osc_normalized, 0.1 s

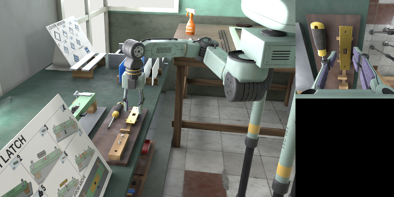R 603 -193 866, 1 0 -100, -98 19 -1, 47. Base. Camera 599 956 1419, -4 -91 -41, -100 4 1

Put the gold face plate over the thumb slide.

[-0.004, 0.000, 0.000, -0.002, 0.001, -0.007, 0.22, 0.000, 0.000, 0.000]
